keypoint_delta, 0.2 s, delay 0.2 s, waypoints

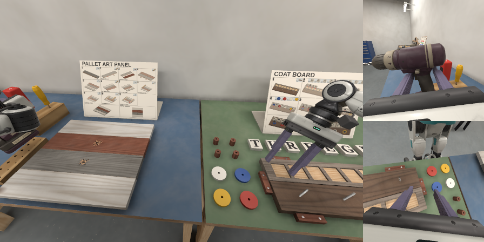R 333 423 277, -40 87 -29, -85 -23 48, 70. L -670 287 411, -91 13 40, 38 -15 91, 59. Base. Head 0 40. Camera 516, 0 64 76, 100 0 0

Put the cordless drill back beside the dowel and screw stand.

R501500500502502499494498502 L416513503478483468498465480 B500500500 E500500
